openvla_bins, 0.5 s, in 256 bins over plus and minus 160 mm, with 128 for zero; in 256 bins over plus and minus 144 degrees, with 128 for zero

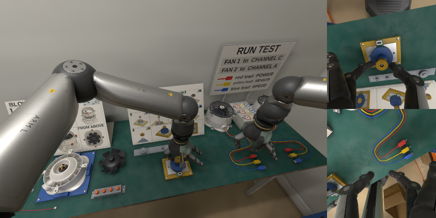R 362 170 589, 1 74 67, 94 22 -26, 34, tips 0 -27 145, 23 102 129, 0 25 147, -23 102 129. L 66 223 602, 1 74 67, -100 -4 5, 36, tips 0 27 145, 23 -101 131, 0 -26 147, -23 -102 129. Base. Camera 655, 0 -74 -68

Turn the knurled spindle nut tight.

128 128 128 128 128 128 69 128 128 128 128 128 128 128 128 128 128 128 128 128 128 128 128 111 113 23 128 126 128 128 129 128 128 136 128 128 128 128 128 128 128
